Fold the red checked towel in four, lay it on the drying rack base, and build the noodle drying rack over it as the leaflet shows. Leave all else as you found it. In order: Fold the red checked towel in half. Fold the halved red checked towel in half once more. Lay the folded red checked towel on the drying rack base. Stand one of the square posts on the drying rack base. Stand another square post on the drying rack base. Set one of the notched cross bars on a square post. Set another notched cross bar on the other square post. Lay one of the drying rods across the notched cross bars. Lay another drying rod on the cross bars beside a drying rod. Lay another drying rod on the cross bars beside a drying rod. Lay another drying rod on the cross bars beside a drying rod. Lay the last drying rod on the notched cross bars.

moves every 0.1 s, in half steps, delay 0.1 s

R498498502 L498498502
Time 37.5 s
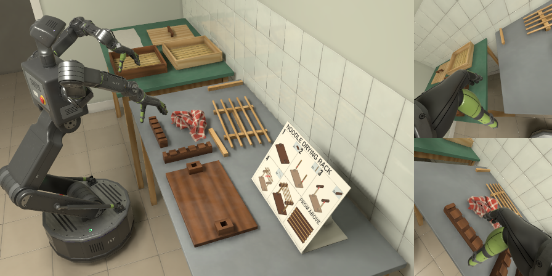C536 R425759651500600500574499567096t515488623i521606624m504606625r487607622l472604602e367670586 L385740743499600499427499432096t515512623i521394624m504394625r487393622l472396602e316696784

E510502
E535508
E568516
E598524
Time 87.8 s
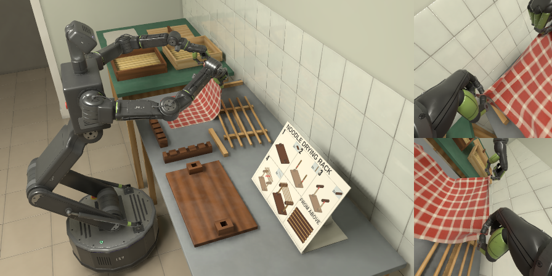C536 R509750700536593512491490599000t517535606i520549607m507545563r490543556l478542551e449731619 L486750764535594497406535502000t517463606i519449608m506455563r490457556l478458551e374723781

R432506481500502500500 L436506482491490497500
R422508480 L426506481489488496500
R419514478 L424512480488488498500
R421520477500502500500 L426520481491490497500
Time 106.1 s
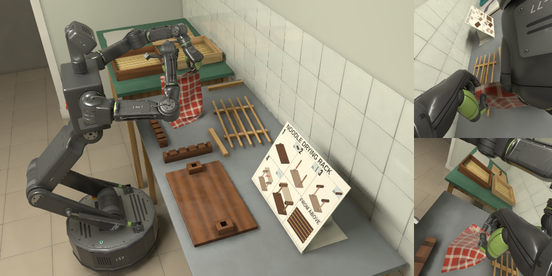C536 R443734697500600500486500599000t517538606i519555607m507545563r490543556l478542551e451725610 L474734709500600500430500572000t518461606i519446607m507455563r490457556l478458551e396708761

R518418434 L518416434500500500500
R519420432 L516420434
R521432431i501493497 L518432430e522452417
R521446431 L520446429e520458412
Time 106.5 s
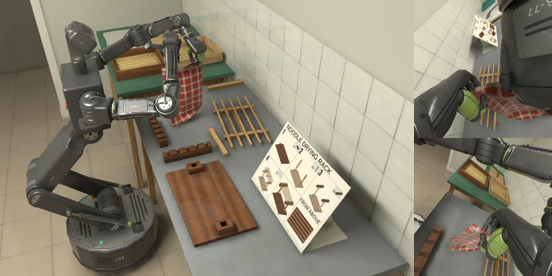C536 R447716682500600500486500599000t517538606i519555607m507545563r490543556l478542551e450717603 L479716694500600500430500572000t518461606i519446607m507455563r490457556l478458551e403697746

R520464435 L518466434
R517482444 L515484444
R511494462 L511494462e507488449
R506498477 L506498477e503488467
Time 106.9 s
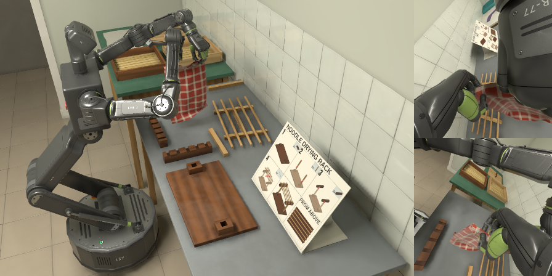C536 R452708668500600500486500599000t517538606i519555607m507545563r490543556l478542551e449714595 L483709680500600500430500572000t518461606i519446607m507455563r490457556l478458551e407691728

R499500489 L499498491
L496498499
hold
hold
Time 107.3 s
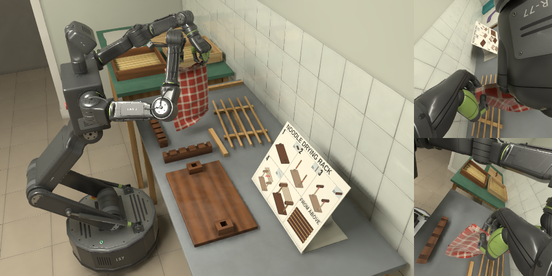C536 R453709664500600500486500599000t517538606i519555607m507545563r490543556l478542551e449714592 L484709677501600500430500572000t518461606i519446607m507455563r490457556l478458551e407689725

hold
hold
R497498503 L495498502
R496498505 L494498504
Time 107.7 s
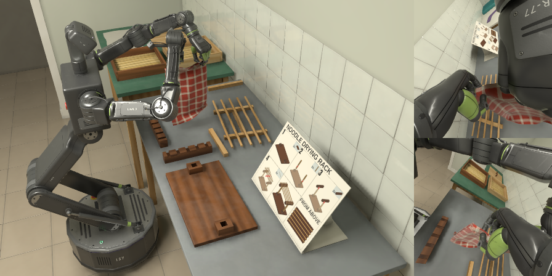C536 R453709664500600500486500599000t517538606i519555607m507545563r490543556l478542551e449714592 L485709676501600500430500572000t518461606i519446607m507455563r490457556l478458551e407689725

hold
hold
hold
L496498501
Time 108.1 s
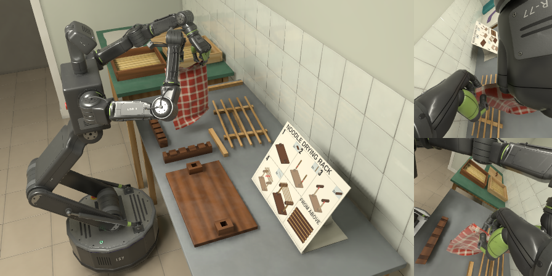C536 R453709665500600500486500599000t517538606i519555607m507545563r490543556l478542551e449714592 L484709677501600500430501572000t518461606i519446607m507455563r490457556l478458551e406689725

hold
hold
hold
hold
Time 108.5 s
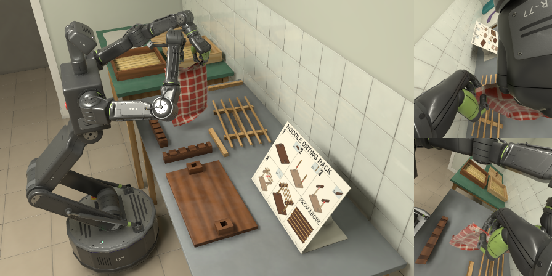C536 R453709665500600500486500599000t517538606i519555607m507545563r490543556l478542551e449714592 L484709677501600500430500572000t518461606i519446607m507455563r490457556l478458551e406689725

hold
hold
hold
hold
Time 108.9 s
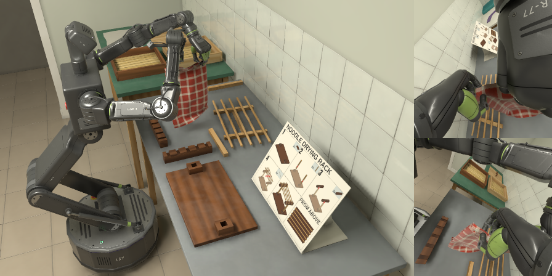C536 R453709665500600500486500599000t517538606i519555607m507545563r490543556l478542551e449714592 L484709677501600500430500572000t518461606i519446607m507455563r490457556l478458551e406689725

hold
hold
hold
hold
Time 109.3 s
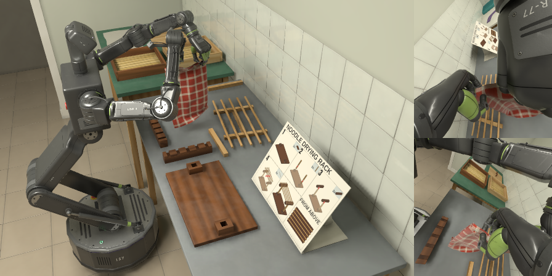C536 R453709665500600500486500599000t517538606i519555607m507545563r490543556l478542551e449714592 L484709677501600500430500572000t518461606i519446607m507455563r490457556l478458551e406689725

hold
hold
hold
hold
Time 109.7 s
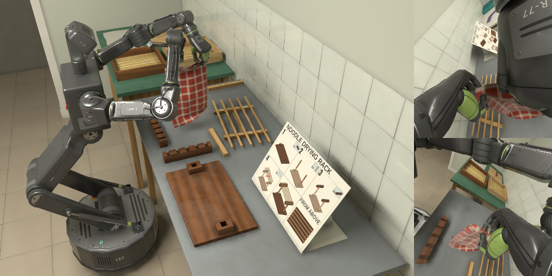C536 R453709665500600500486500599000t517538606i519555607m507545563r490543556l478542551e449714592 L484709677501600500430500572000t518461606i519446607m507455563r490457556l478458551e406689725

hold
hold
hold
hold
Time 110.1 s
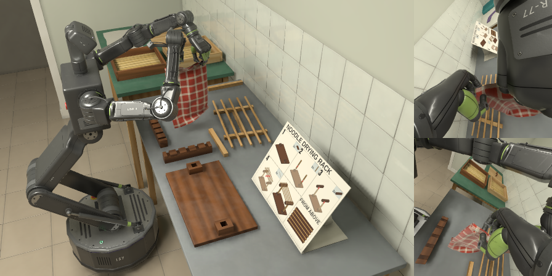C536 R453709665500600500486500599000t517538606i519555607m507545563r490543556l478542551e449714592 L484709677501600500430500572000t518461606i519446607m507455563r490457556l478458551e406689725

hold
hold
hold
hold
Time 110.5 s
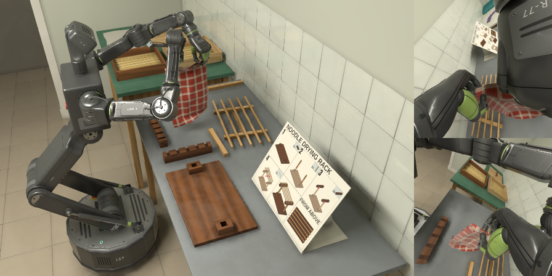C536 R453709665500600500486500599000t517538606i519555607m507545563r490543556l478542551e449714592 L484709677501600500430500572000t518461606i519446607m507455563r490457556l478458551e406689725

hold
hold
hold
hold
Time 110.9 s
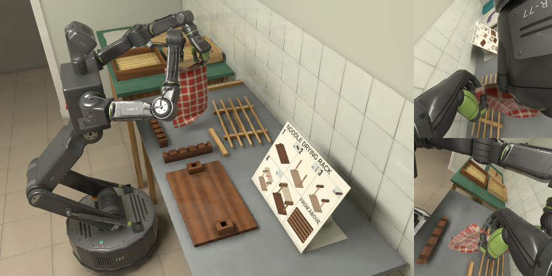C536 R453709665500600500486500599000t517538606i519555607m507545563r490543556l478542551e449714592 L484709677501600500430500572000t518461606i519446607m507455563r490457556l478458551e406689725

R494504504 L496504505
R492512510 L494512511
R492526518 L492526518499500502500
R489536526e502518501 L489536526
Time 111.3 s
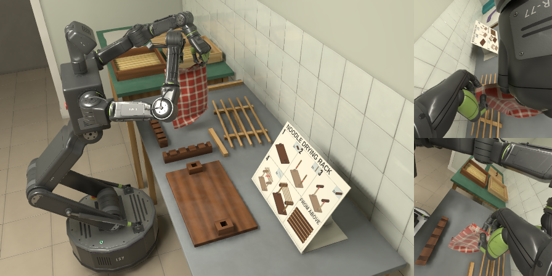C536 R452711666500600500486500599000t517538606i519555607m507545563r490543556l478542551e449715593 L484711678500600500430500572000t518461606i519446607m507455563r490457556l478458551e406690727

R485542537 L485544537
R481546549 L482546551
R476546564 L478544564
R473542571 L475540572e474524569
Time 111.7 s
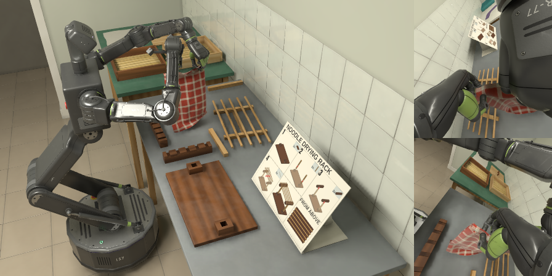C536 R450721675500600500486500599000t517538606i519555607m507545563r490543556l478542551e450720595 L481721687500600500430500572000t518461606i519446607m507455563r490457556l478458551e405695740

R472540577503500499500 L472540577
R471542579 L470540581
R470544581 L472542581
R470546581500500500500 L472546581
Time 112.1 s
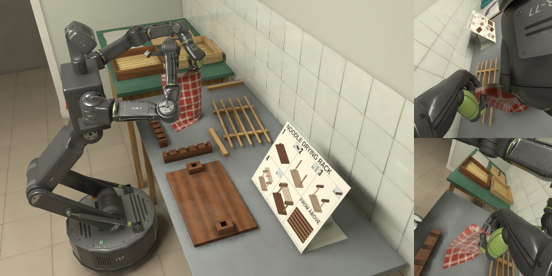C536 R444730692500600500486500599000t517538606i519555607m507545563r490543556l478542551e451724605 L475730704500600500430500572000t518461606i519446607m507455563r490457556l478458551e398702756

R472550577e496514556 L473552579e462534557
R473556573498500499500 L474556576e459534552
R474562569 L477560568498500499500e461542546
R475566566497500497500 L478566564496500499500e458544543
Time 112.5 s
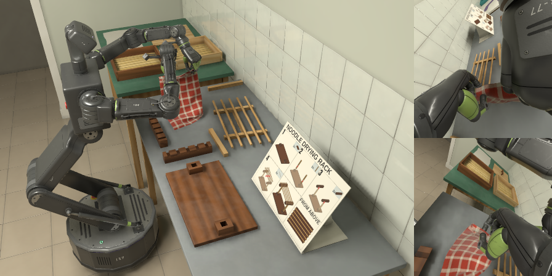C536 R438742709500600499486501599000t517538606i519555607m507545563r490543556l478542551e450727618 L470743721500600499430500572000t518461606i519446607m507455563r490457556l478458551e390709769

R479568562497500497500 L479568562494500498500
R477572560496500499500 L479572562494500498500
R478572558494500498500 L479572561494500498500
R479572556495500496500 L480572559494500498500
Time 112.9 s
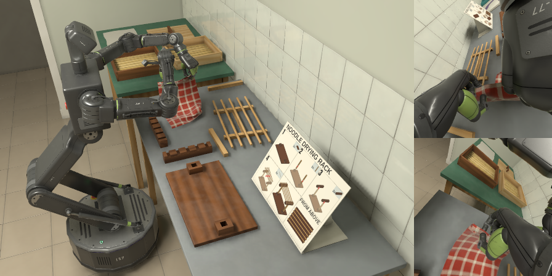C536 R434756721501600496486504599000t517538606i519555607m507545563r490543556l478542551e447733630 L466756733501600496430504572000t518461606i519446607m507455563r490457556l478458551e380719777

R479570556495500496500e476518551 L481570555492500497500
R479568554492500497500e478494552 L482570553492500497500
R481566550492500497500e479480550 L482568551492500497500
R482564547493500496500e476478551 L482566551492500497500
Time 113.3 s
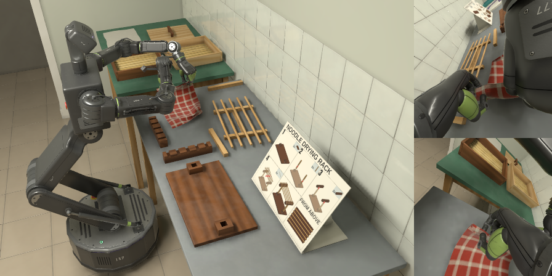C536 R430774735503599489486511598000t517538606i519555607m507545563r490543556l478542551e442736642 L461774747503599489431510571000t518461606i519446608m507455563r490457556l478458551e372729782

R484560545493500496500e470482557 L484560547491500497500
R486554540492502497500 L486556540492500497500
R487542532494502498500 L489544532494500498500
R490534524497500497500 L490534524494500498500
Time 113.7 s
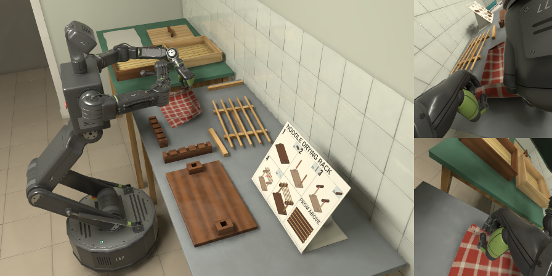C536 R427786744505598483486517598000t517538606i519555607m507545563r490543556l478542551e436733653 L458786756505599484431515571000t518461606i519446608m507455563r490457556l478458551e367737783

R492524516497500497500 L492522516
R495514509 L495514509498500499500
R497504503
hold
